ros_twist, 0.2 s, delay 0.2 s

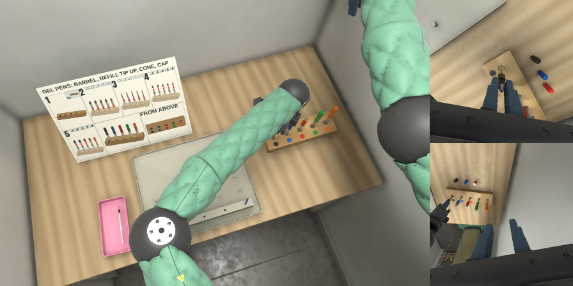R 992 -385 413, -30 -8 -95, 28 -96 0, 30. L 853 -136 124, 0 0 -100, 66 -75 0, 12. Base. Camera 534 220 1068, 34 -14 -93, -38 -92 0

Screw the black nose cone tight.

right_twist: {linear: {x: -0.001, y: 0.001, z: 0.002}, angular: {x: 0.00, y: 0.00, z: 0.00}}
right_gripper: {position: 0.030}
left_twist: {linear: {x: 0.000, y: 0.000, z: 0.000}, angular: {x: 0.00, y: 0.01, z: -2.07}}
left_gripper: {position: 0.008}
cmd_vel: {linear: {x: 0.000, y: 0.000}, angular: {z: 0.00}}
